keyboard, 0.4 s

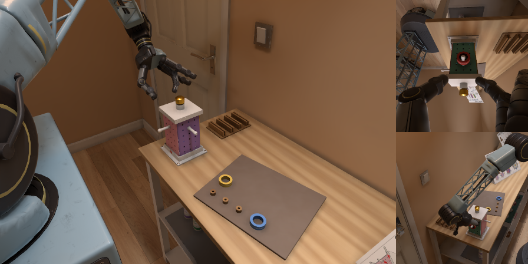R -142 436 902, 37 73 -57, 86 -3 51, 61, tips 0 -43 176, 30 122 159, 0 41 178, -30 124 157. Base. Camera 1474, -2 57 82, 100 3 0

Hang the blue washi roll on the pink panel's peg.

> d38 r43 s57 i9 e12 j4
